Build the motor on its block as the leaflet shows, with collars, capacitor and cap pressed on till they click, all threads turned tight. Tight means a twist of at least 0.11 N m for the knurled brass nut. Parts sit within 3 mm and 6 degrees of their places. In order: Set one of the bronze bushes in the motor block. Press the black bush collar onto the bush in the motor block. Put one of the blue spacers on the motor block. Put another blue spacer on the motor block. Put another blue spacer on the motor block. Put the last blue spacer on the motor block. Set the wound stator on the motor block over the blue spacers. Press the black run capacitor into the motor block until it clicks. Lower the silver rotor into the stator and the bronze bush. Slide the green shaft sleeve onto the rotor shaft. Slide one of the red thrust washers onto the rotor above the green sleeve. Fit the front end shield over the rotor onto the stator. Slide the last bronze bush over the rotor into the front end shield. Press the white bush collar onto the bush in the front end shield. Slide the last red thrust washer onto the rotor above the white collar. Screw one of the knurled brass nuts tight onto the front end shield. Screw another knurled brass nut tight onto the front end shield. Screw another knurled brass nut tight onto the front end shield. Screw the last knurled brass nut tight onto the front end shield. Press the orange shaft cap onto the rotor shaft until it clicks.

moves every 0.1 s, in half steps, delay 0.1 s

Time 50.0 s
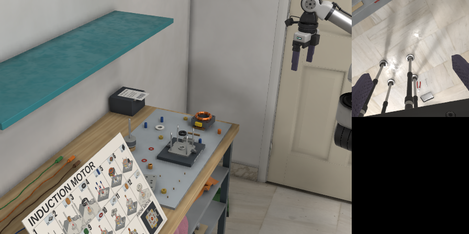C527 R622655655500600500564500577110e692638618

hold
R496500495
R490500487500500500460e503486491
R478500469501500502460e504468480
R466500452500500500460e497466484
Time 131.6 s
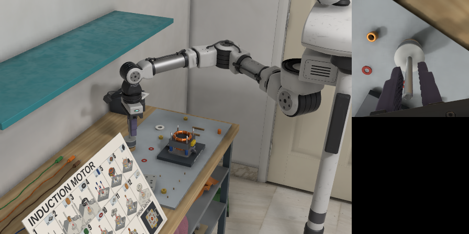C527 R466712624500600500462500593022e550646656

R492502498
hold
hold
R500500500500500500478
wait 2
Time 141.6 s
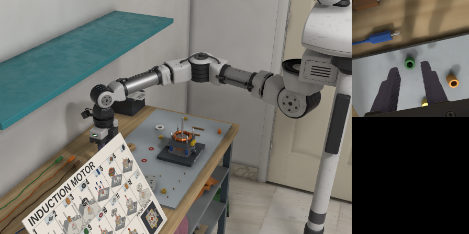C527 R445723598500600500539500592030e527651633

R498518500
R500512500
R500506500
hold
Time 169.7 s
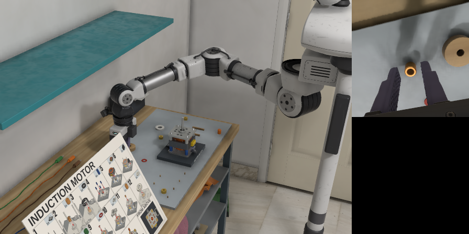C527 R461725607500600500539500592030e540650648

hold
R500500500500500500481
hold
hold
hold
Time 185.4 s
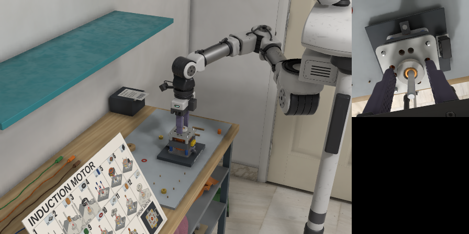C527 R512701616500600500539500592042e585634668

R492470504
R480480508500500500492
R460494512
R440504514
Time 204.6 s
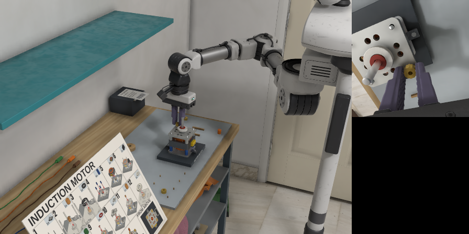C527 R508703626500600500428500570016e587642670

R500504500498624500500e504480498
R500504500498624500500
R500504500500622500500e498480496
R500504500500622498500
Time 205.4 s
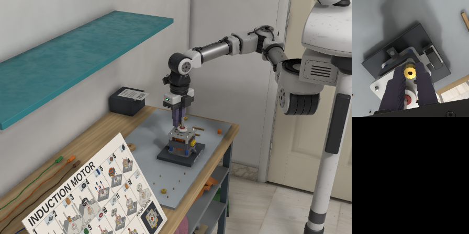C527 R508703626500600500583500555016e588633668

R500504500498624498500e498476494
R500504500500624500500
R500504500500622500500e500472492
R500504500500614498500
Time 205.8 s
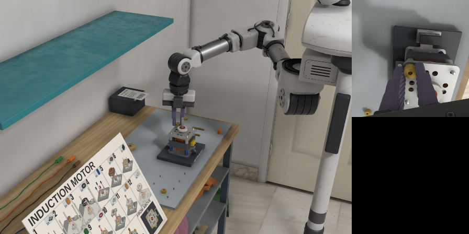C527 R508703626499600500595501470016e587628667

R500502500500574498500
R500498500500530500500
hold
hold
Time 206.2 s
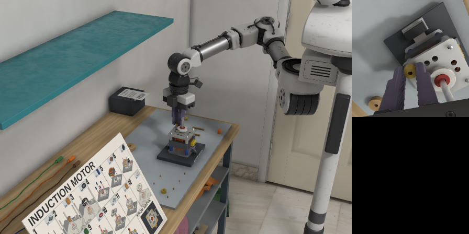C527 R508703626500600500574500432016e587626666

R500498500500500500510
R500498500500492500505
R500498500500450500500e502510504
R500500500500406500500e502518506
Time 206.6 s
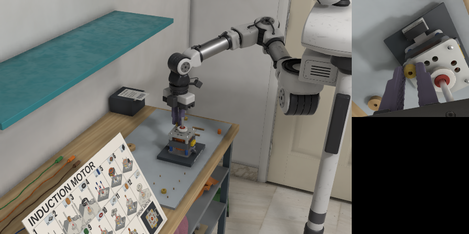C527 R508703626500600500583500444026e587627666

R500502502500384500500
R500500502500380500500e502528508
R500500500500380500500
R500500500500380500500e500522506
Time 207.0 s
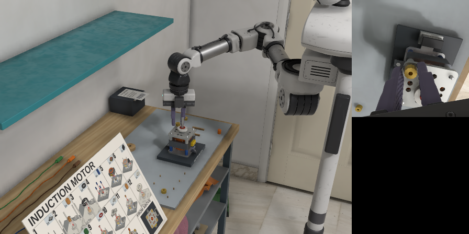C527 R508703626500600500597500526021e587633668

R500500500500378502500
R500500500502378502500e500520504
R500500500502380500500
R500500498502380500500e496516502
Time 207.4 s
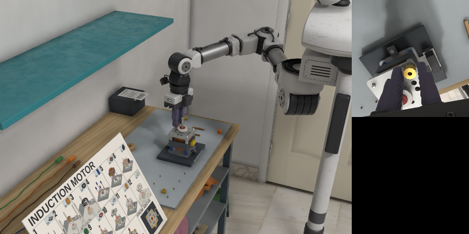C527 R508703626500600500541500591021e587638669

R500500500500380500500
R500500500500378500500e498516502
R500500500500378500500
R500500500502380502500e500516502
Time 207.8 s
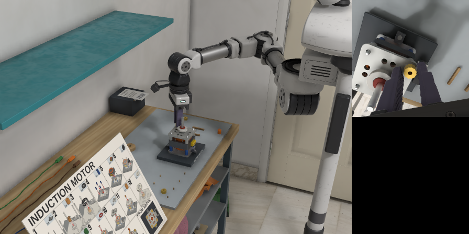C527 R508703626500600500455500589021e587642670

R500500500502380502500
R500500500502378500500e500512502
R500500500500378500500
R500500500500380500500e500514502
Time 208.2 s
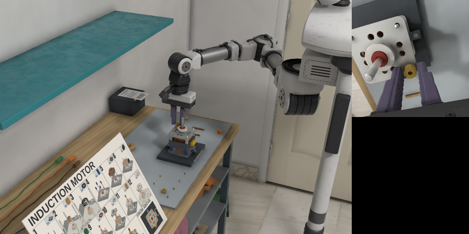C527 R508703626500600500401500510021e587645670

R500500500502380500500
R500500500502380502500e498510500
R500502500500378500500
R500500502500378500500e500510500
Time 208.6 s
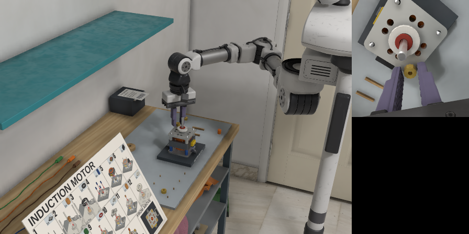C527 R508703626500600500422500438021e587648670

R500500500500380502500
R500500500502380502500e500506500
R500500500502380500500
R500500500502388500488e498504500
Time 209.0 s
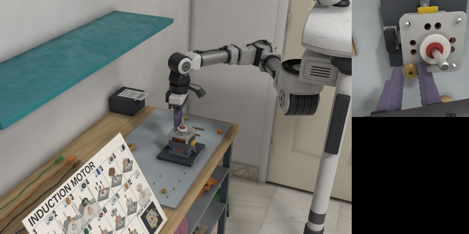C527 R508703626500600500498500400021e587650670

R500500500500428500500
R500500500500472500500
hold
hold
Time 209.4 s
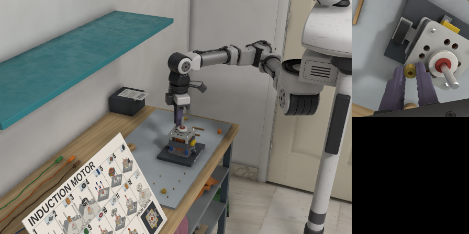C527 R508703626500600500530500405016e587651670

hold
R500500500500508500500
R500500500500550500500
R500500500500594500500e502490500
R500500500498616500500
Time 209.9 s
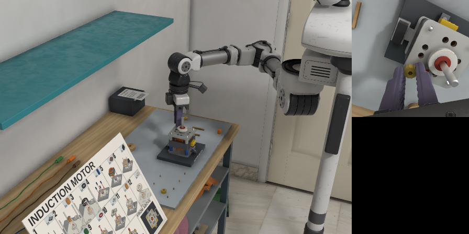C527 R508703626500600500506500400016e587650670

R500500500498620500500e502492500
R500500500498622500500
R500500500500622500500e502486500
R500500500500622498500
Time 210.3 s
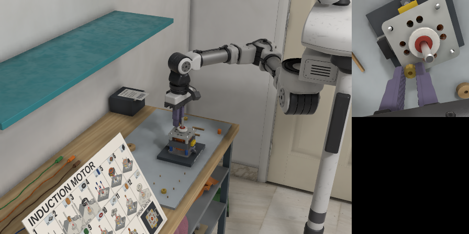C527 R508703626500600500427500432016e587648670

R500500500498622498500e500482498
R500500500498622500500
R500500500500622500500e504484500
R500500500500622498500
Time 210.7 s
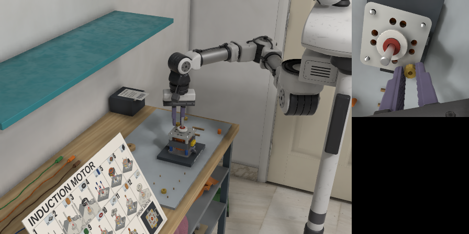C527 R508703626500600500401500514016e587645670

R500502500500620498500e498482498
R500502500498620500500
R500500500498622500500e504480498
R500502500498622498500
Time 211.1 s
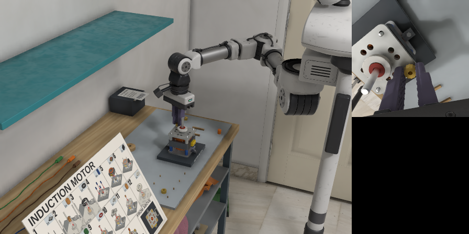C527 R508703626499600500448500586016e588641670

R500502500500622498500
R500502500500622500500e498482496
R500502500498622500500
R500502500498622500500e502478496
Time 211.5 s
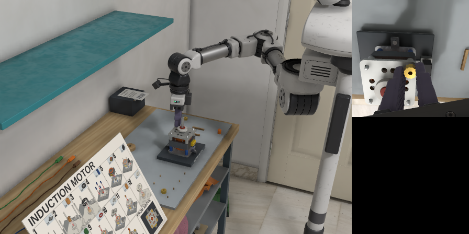C527 R508703626500600500534500594016e587638669

R500502500498622500500
R500502500498622498500e502476496
R500502500498620498500
R500502500500620498500e498474494
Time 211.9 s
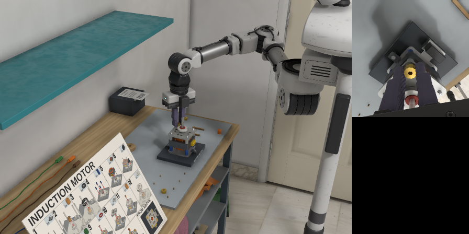C527 R508703626500600500598500522016e588633668

R500502500500622500500
R500502500500622500500e500472492
R500502500500614498510
R500502500500572498505
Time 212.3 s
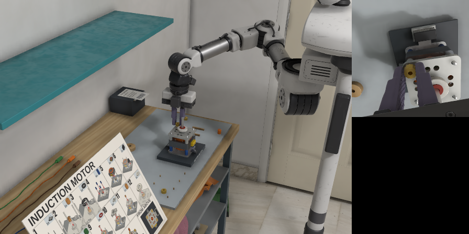C527 R508703626500600500585500447016e587627667

R500502500500528500500
hold
hold
hold
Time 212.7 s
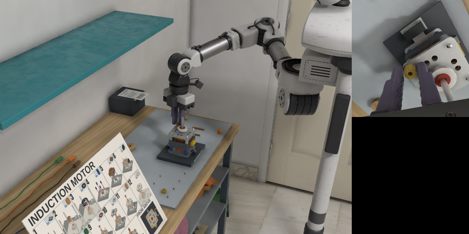C527 R508703626500600500571500430021e587627666

hold
hold
R500500500500450500500e500508502
R500500500500400500500
R500500500500380500500e502524508
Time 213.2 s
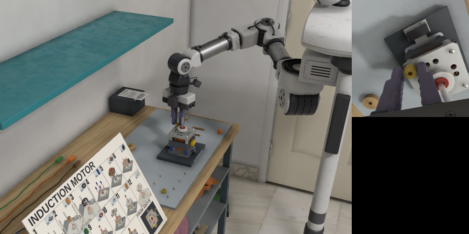C527 R508703626500600500591500459021e587629667

R500498500500380502500
R500498500500380502500e502524506
R500500500502380500500
R498500500502380500500e500520506
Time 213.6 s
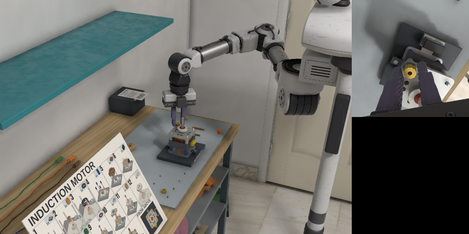C527 R508703626500600500590500544021e588634668

R500500500500378500500
R500500502500378500500e500520504
R500500500500380500500
R500500500502380502500e500514502
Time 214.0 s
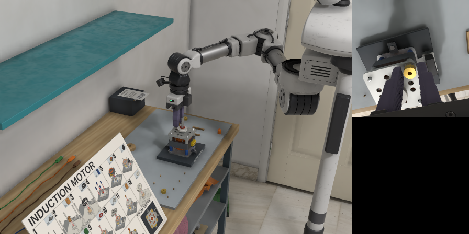C527 R508703626500600500523500597021e587639669

R500500500502378502500
R500500500500378500500e498516502
R500502500500380500500
R500500500502380500500e498516502
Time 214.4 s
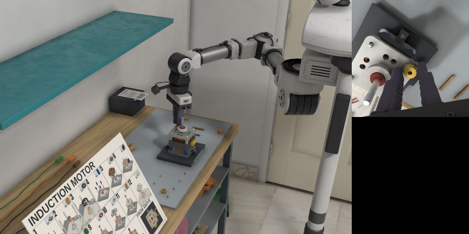C527 R508703626500600500439500579021e587643670

R500500500502380500500e500510502
R500500500500378500500
R500500500500378500500e500514502
R500500500500380502500
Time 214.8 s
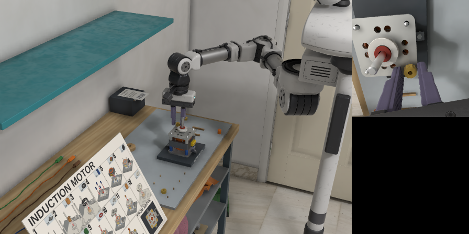C527 R508703626501600500400501502021e587646670

R500500500502380502500e498512500
R500500500502380502500e500508500
R500500500500378500500
R500500500500378500500e498510500
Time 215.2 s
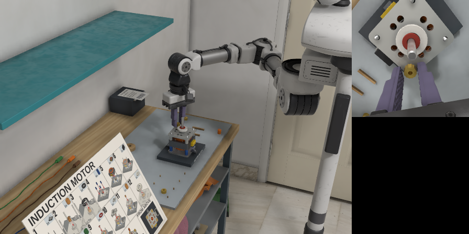C527 R508703626500600500435500424021e587649670

R500500500500380500500
R500500500502380502500e500506500
R500500500502388502488
R500500500500428500500
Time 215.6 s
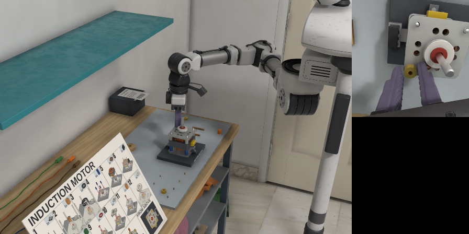C527 R508703626500600500522500402020e587651670

R500500500500472500500
hold
R500500500500508500500
R500500500500550500500e500494500
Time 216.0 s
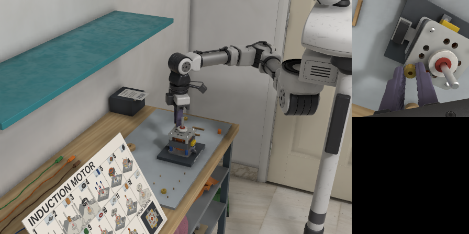C527 R508703626500600500526500403016e587651670

R500500500500594500500e502486500
R500500500498616500500
R500500500498620500500e498490498
R500500500498622498500
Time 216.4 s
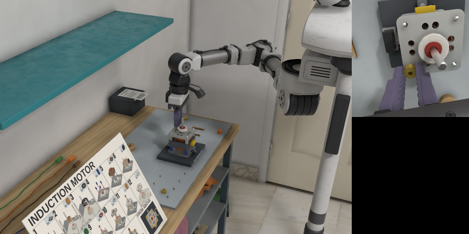C527 R508703626500600500451500413016e587649670

R500500500498622498500e502486500
R500500500500620500500
R500500500500620500500e500484498
R500500500500622500500
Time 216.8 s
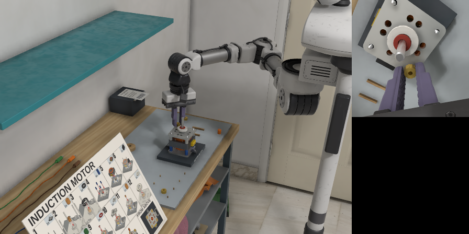C527 R508703626500600500402500482016e587646670

R500500500498622498500e498486498
R500500500498620498500
R500502500500620500500e500484498
R500502500500622500500
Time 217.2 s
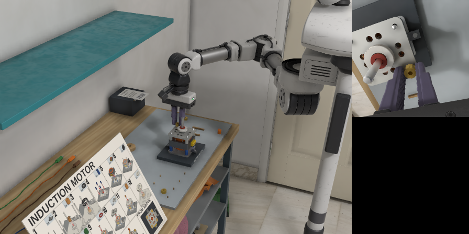C527 R508703626500600500424500565016e587644670

R500502500498622500500e502484498
R500502500498620498500
R500502500498620498500e502480498
R500502500500622498500
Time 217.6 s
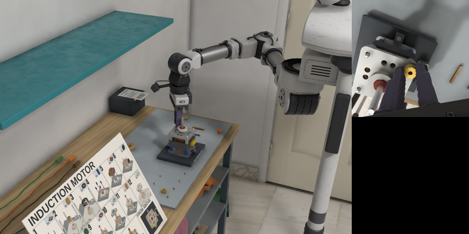C527 R508703626500600500503500600016e587640670

R500502500500622500500e500480496
R500502500498620500500
R500502500498620500500e502480496
R500502500498622500500
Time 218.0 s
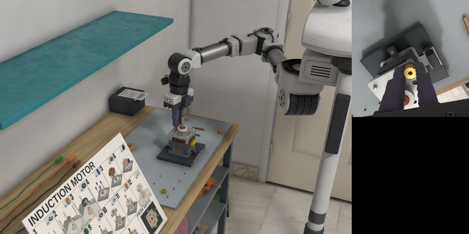C527 R508703626500600500579500561016e588636669

R500502500500622500500e498476494
R500502500500620498500
R500502500498620498500e500474494
R500502500498620500500
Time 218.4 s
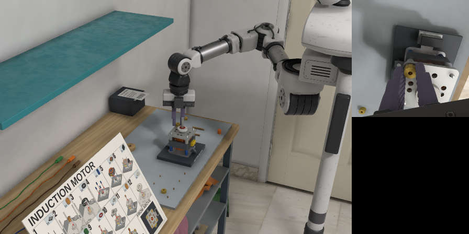C527 R508703626500600500597500477016e587631668

R500502500500614500510e500472492
R500502500500572498505
R500502500500528500500
R500502500500504500500
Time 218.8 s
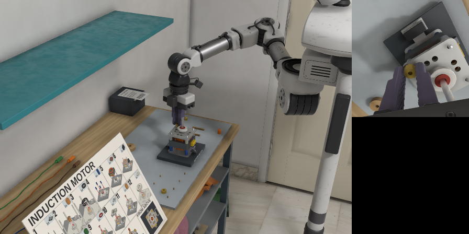C527 R508703626500600500571500430021e587627666

hold
hold
R500498500500450500500
R500498500500402500500e500522506
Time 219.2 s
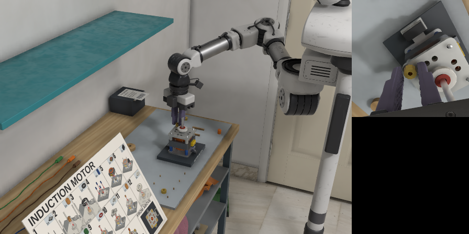C527 R508703626500600500580500440021e587628667

R498500500500382502500
R498500500500380502500e500524506
R500500500502378500500
R500500500502378500500e500520506
